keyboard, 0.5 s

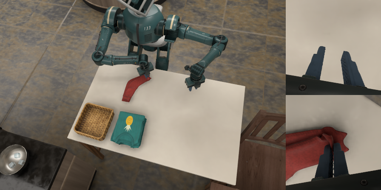R -83 1379 875, 5 100 1, 91 -5 42, 4. L 221 1254 688, 0 100 0, 95 0 32, 30. Base. Camera 1407, -7 88 46, 100 8 0

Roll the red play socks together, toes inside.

R> a13 r16 s6 i7 l16 x1
